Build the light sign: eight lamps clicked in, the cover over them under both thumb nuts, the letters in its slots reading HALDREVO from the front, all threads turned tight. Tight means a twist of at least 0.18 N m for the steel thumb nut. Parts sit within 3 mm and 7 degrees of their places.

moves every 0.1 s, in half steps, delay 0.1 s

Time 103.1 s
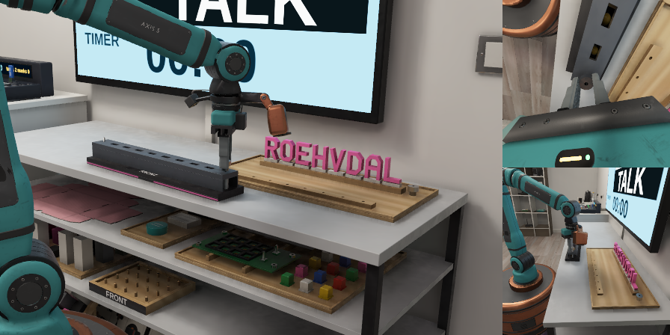C515 R486590578500600500521500598023

R498502499500642500500
R498502499500642500500
R498502499500642500500
R498502499500642500500
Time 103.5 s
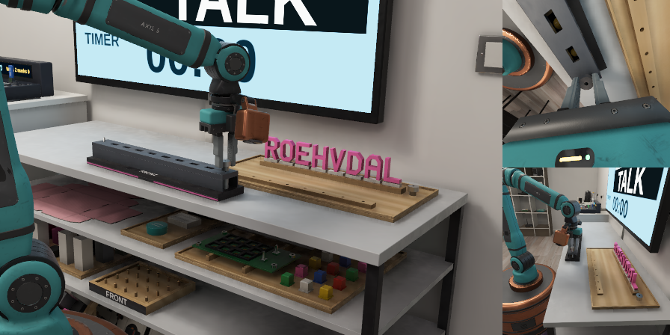C515 R486590578500600500586500552023

R498502499500640500500
R498502499500640500500
R498502499500638500500
R498502499500622500500
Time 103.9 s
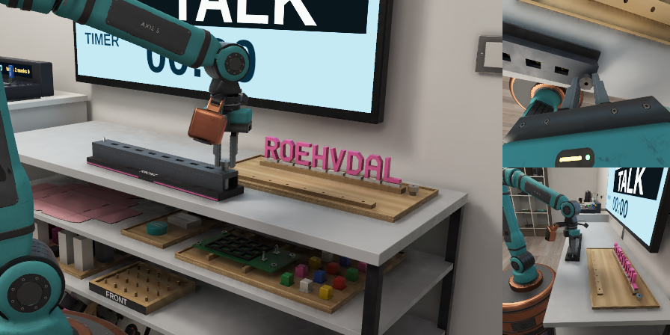C515 R486590578500600500596500474023

R498502499500598500500
R498502499500562500500
hold
hold
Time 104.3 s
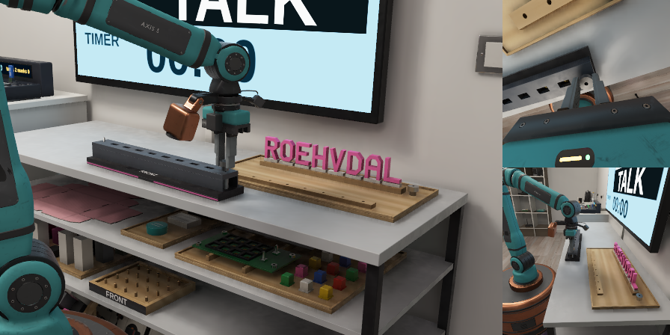C515 R486590578500600500570500429023

hold
hold
R498502499500500500511
hold
hold
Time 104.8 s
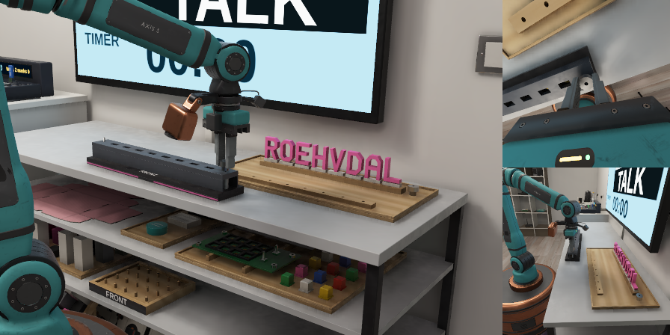C515 R486590578500600500569500427023

hold
R497498500500496500500
R497498500500472500500
R498498499500444500500
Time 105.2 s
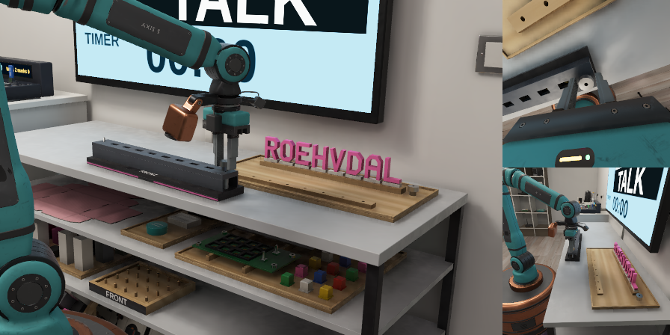C515 R486591578500600500572500430034

R498498499500410500500
R498498499500388500500
R498498499500374500500
R498498499500368500500
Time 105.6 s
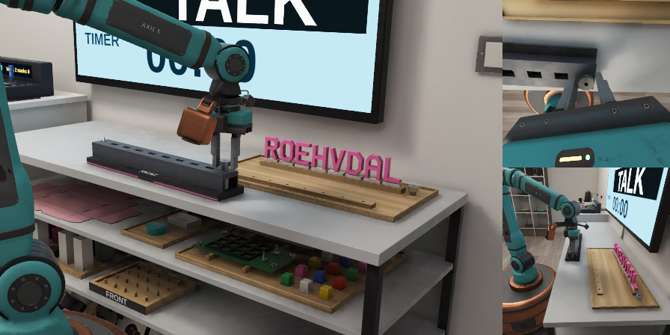C515 R486591578500600500596500472034

R498498499500366500500
R497498500500366500500
R497498500501368498500
R498498499501368498500
